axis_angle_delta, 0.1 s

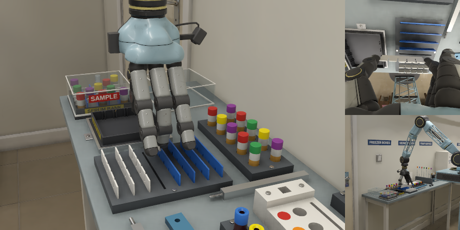R 649 50 89, -1 -1 -100, -4 -100 1, 118, tips 0 -72 176, 30 106 171, 0 69 178, -30 106 171. Camera 439 -536 370, 36 84 -41, 92 -39 1

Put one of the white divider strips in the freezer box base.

position: 1.3 4.8 -0.1; rotation: -0.86 0.40 0.31 0.2; gripper: 10.3; thumb: 0.0 0.4 0.1; index: 0.0 0.5 -0.3; middle: 0.0 -0.8 0.1; ring: 0.0 0.5 -0.3
